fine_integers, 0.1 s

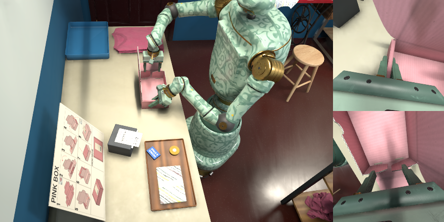R 458 -173 73, 0 0 -100, 99 -12 0, 72. L 511 52 37, 69 -9 -72, -11 -99 1, 9. Base. Camera 745 896 1123, -22 -57 -79, -97 24 10
45779,-17270,7259,-23520,-20819,-38,7222,51121,5159,3650,28622,-1550,11464,915,0,0,0

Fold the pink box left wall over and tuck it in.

45840,-17398,6740,-23548,-20810,12,7235,51134,5024,2023,28625,-1549,11292,0,0,3,2
